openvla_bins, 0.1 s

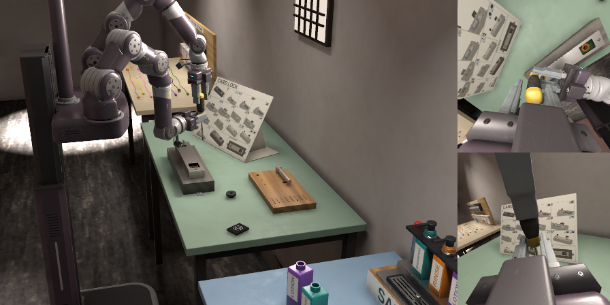R -116 -151 2310, 58 -31 75, 81 21 -54, 26. L -113 -217 2284, 3 91 42, -58 36 -73, 46. Base. Camera 938, 0 -93 -38

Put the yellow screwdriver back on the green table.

128 128 128 128 128 128 0 128 123 126 128 128 128 124 128 128 128
